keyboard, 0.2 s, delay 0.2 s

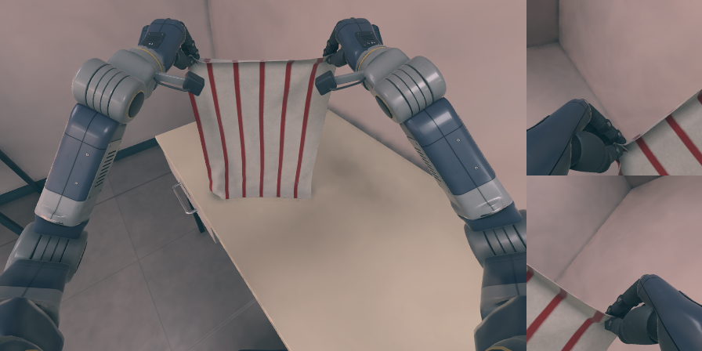R 144 218 536, -13 64 75, -11 -77 63, 0, tips 15 45 124, 22 51 126, 6 52 126, -12 47 122, -28 49 109. L -153 219 534, 14 64 75, -11 77 -63, 0, tips 14 -43 123, 23 -51 126, 3 -52 128, -13 -47 121, -28 -49 109. Base. Head 0 48. Camera 1466, 0 75 67, 100 0 0

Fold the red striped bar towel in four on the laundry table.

R> f17 w21 L> f18 w21
